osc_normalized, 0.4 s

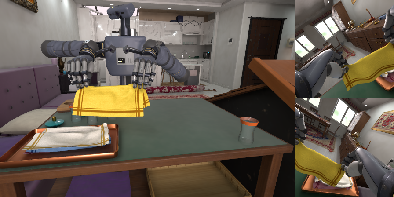R 716 -66 185, 44 13 -89, 90 -6 43, 0, tips 16 46 121, 21 58 125, 4 53 123, -12 52 122, -28 55 109. L 729 113 184, 42 -15 -90, -90 7 -43, 0, tips 16 -44 122, 21 -57 126, 4 -54 124, -12 -50 121, -27 -53 109. Base. Camera 1286 145 286, -97 1 -26, 1 100 0

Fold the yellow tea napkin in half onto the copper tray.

[-0.001, 0.011, 0.006, 0.000, 0.000, 0.000, 1.00, 0.000, 0.000, 0.000, 0.000, 0.000, 0.000, 0.000, 0.000, 0.000, 0.000, 0.000, 0.000, 0.000, 0.000, 0.000, -0.002, 0.009, 0.000, 0.000, 0.000, 0.000, 1.00, 0.000, 0.000, 0.000, 0.000, 0.000, 0.000, 0.000, 0.000, 0.000, 0.000, 0.000, 0.000, 0.000, 0.000, 0.000, 0.000, 0.000, -0.002]
